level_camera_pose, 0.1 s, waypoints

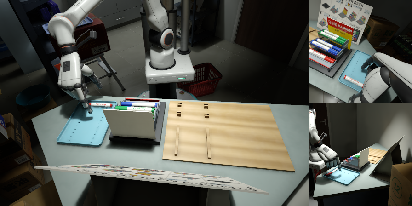R -295 529 618, 28 95 10, -14 14 -98, 77, tips 22 2 177, 21 137 178, 9 62 105, -14 57 93, -30 56 85. Base. Camera 593, -5 69 72, 100 7 0
R426632405528595510486514402077t500500500i500500500m500500500r500500500l500500500 B500500500

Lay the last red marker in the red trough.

R426636405528596509486514402058t500513500i500485500m500500499l501500498
